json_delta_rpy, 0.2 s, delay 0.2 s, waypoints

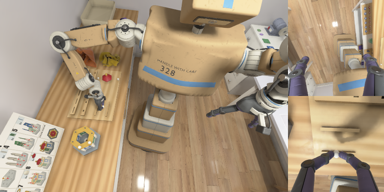R 182 -424 77, 0 0 -100, -98 -18 0, 9, tips 0 -12 145, 0 14 146. L 294 183 533, 0 0 -100, 0 -100 0, 126, tips 0 75 146, 0 -74 147. Base. Camera 540 -114 972, -50 -5 -86, -23 97 8

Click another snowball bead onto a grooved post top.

{"right": {"position": {"x": 91.9, "y": -39.5, "z": 40.0}, "rotation": {"roll": -0.1, "pitch": 0.3, "yaw": 0.0}, "grip": 0.00, "thumb": {"thumb_x": 0.0, "thumb_y": 10.7, "thumb_z": -4.7}, "index": {"index_x": 0.0, "index_y": -16.4, "index_z": -7.4}}, "left": {"position": {"x": 0.5, "y": 0.6, "z": 0.0}, "rotation": {"roll": -0.1, "pitch": -0.1, "yaw": 0.0}}, "base": {"forward": -0.3, "left": -0.2, "turn_left": 0.0}}
